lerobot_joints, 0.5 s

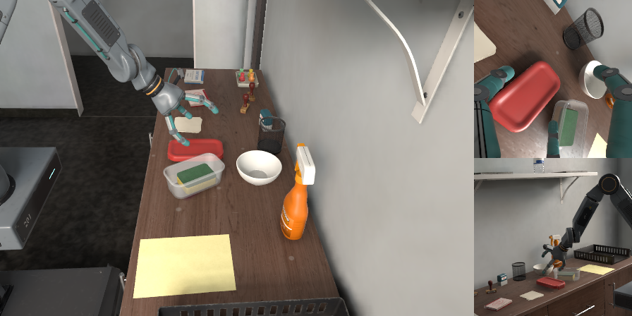R joints -30 28 122 66 -22 36, 581 219 119, 67 6 -74, 33 -92 22, 124, tips 0 -69 146, 62 36 147, -60 35 147. Torso joints 460. Camera 597 -636 657, 10 78 -61, 99 -9 6
{"j1.pos": -29.9, "j2.pos": 27.6, "j3.pos": 121.9, "j4.pos": 66.0, "j5.pos": -21.8, "j6.pos": 35.9, "grip.pos": 87, "thumb_x.pos": 0.0, "thumb_y.pos": -69.4, "thumb_z.pos": 146.4, "index_x.pos": 61.9, "index_y.pos": 35.9, "index_z.pos": 146.8, "middle_x.pos": -60.0, "middle_y.pos": 35.0, "middle_z.pos": 146.8, "t1.pos": 460.0}

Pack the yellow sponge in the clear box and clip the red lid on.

{"j1.pos": -34.1, "j2.pos": 32.4, "j3.pos": 121.9, "j4.pos": 68.5, "j5.pos": -31.3, "j6.pos": 36.0, "grip.pos": 87, "thumb_x.pos": 0.0, "thumb_y.pos": -69.4, "thumb_z.pos": 146.4, "index_x.pos": 62.2, "index_y.pos": 36.1, "index_z.pos": 146.7, "middle_x.pos": -60.9, "middle_y.pos": 35.0, "middle_z.pos": 146.8, "t1.pos": 460.0}
